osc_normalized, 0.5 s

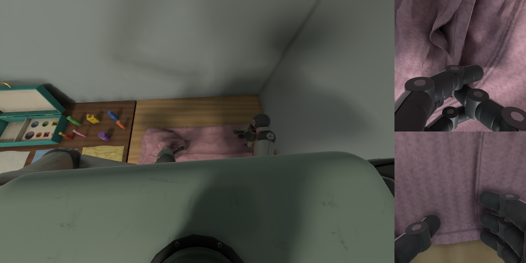R 371 -313 26, -1 0 -100, 100 -2 -1, 40, tips 0 -30 145, 23 28 146, 0 28 146, -23 28 147. L 303 155 45, 36 18 -91, -81 -43 -40, 0, tips 0 3 142, 23 12 140, 0 -9 150, -23 10 141. Base. Head -4 66. Camera 112 -4 788, 40 -3 -91, -7 -100 0

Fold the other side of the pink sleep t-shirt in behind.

[0.000, 0.000, 0.000, 0.000, 0.000, 0.000, 0.35, 0.000, 0.000, 0.000, 0.000, 0.000, 0.000, 0.000, 0.000, 0.000, 0.000, 0.000, 0.000, -0.059, -0.078, -0.007, -0.024, 0.039, 0.024, 1.00, 0.000, 0.000, 0.000, 0.000, 0.000, 0.000, 0.000, 0.000, 0.000, 0.000, 0.000, 0.000, 0.000, 0.000, 0.000, 0.000, 0.000]
